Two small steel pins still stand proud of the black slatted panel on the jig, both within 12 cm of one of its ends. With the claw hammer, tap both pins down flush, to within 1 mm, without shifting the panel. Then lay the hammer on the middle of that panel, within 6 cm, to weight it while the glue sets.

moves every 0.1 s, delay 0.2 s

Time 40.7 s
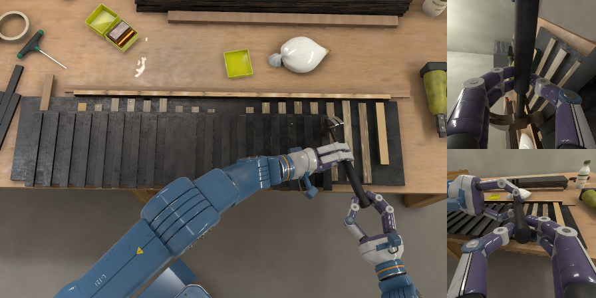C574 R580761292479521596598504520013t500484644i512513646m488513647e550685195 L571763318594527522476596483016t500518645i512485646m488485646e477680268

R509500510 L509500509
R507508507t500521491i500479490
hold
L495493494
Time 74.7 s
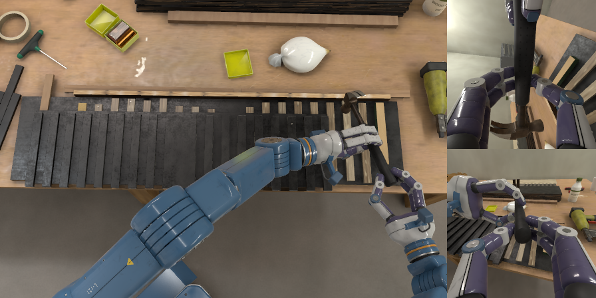C574 R588739299479523595598501521013t500484644i512514646m488513647e548679193 L581742320595523520480597483017t500520645i512485646m488487646e476674264

R490527492 L490528490
R524427524 L525426522
R524410525 L525411524
R507456508 L506453508
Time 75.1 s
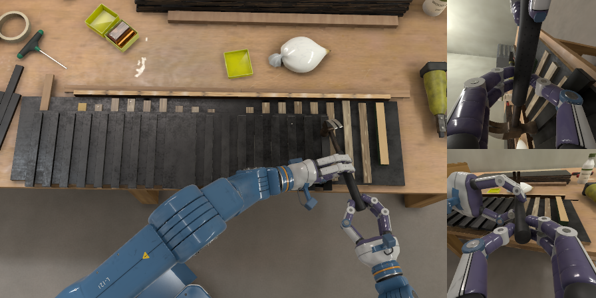C574 R580762292479523595598502521013t500484644i512514646m488513647e551686196 L574764313595523520480597483016t500519644i512485646m488486646e480682266

hold
R501501502
R497511497 L498509496
R477562478501501500500 L478560476501501500500
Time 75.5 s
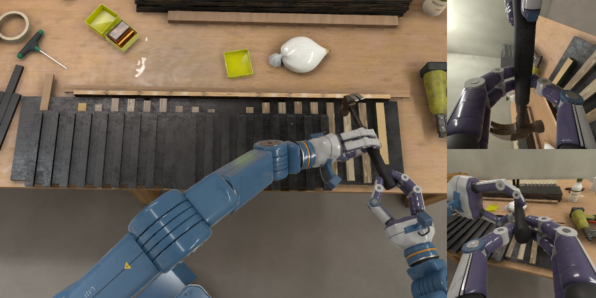C574 R587739298479524595598501522013t500484644i512514647m488513647e548679193 L580741319595523520480597483016t500520645i512485646m488487646e476674264

R463598465501502500500 L464597463
R489526491 L490527489500501500500
R522428524 L524427522
R524407526 L525409525
